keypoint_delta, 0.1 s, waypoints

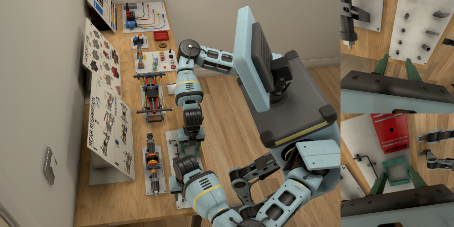R 94 1128 841, 0 100 1, 99 0 13, 62. L 57 1096 584, 0 100 0, 99 0 13, 46. Base. Camera 1147, 0 73 68, 100 0 0

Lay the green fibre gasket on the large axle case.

R500499500507500501492500499 L500500501500500498500500498 B500501500
